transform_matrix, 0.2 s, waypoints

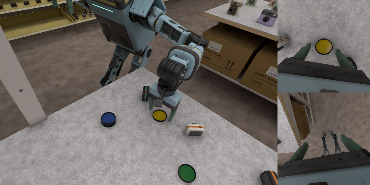R 431 32 282, 0 0 -100, 0 -100 0, 110. L 443 618 25, 0 0 -100, 0 -100 0, 84. Camera 865 795 551, -59 -41 -69, -62 78 6
right matrix: 1.000 0.000 0.000 0.431 0.000 -1.000 0.001 0.032 0.000 -0.001 -1.000 0.282; gripper: 0.110
left matrix: 1.000 0.002 0.005 0.443 0.002 -1.000 0.001 0.618 0.005 -0.001 -1.000 0.025; gripper: 0.084

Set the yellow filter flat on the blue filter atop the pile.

left matrix: 1.000 0.002 0.005 0.443 0.002 -1.000 0.001 0.618 0.005 -0.001 -1.000 0.020
